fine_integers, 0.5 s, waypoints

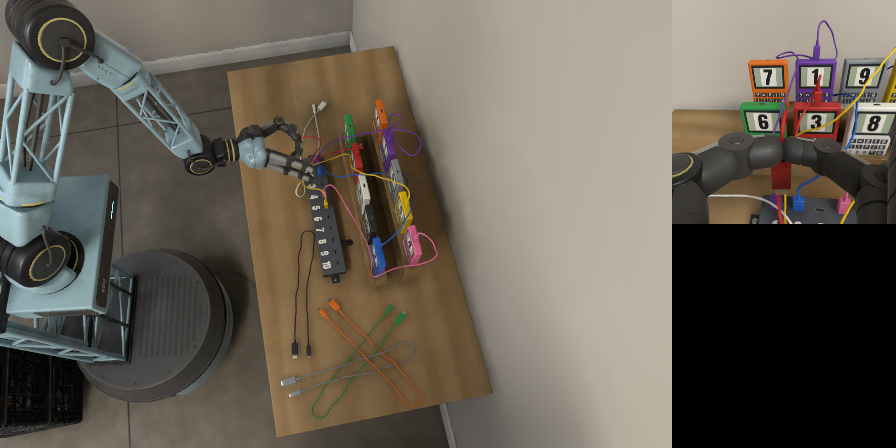R 676 324 231, 95 22 -22, 20 -97 -9, 0, tips 0 -13 158, 30 103 173, 0 7 160, -30 102 174. Base. Camera 737 -374 1420, 2 35 -94, 100 -6 0
67605,32359,23125,-22988,-1483,-18269,0,0,-1271,15794,3034,10348,17307,0,707,16048,-3034,10223,17382,0,0,0

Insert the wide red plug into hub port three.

72136,28348,15228,-22118,-1201,-21635,10,0,-978,15599,3034,10945,16861,0,179,15743,-3034,10822,16942,-14,1,-3
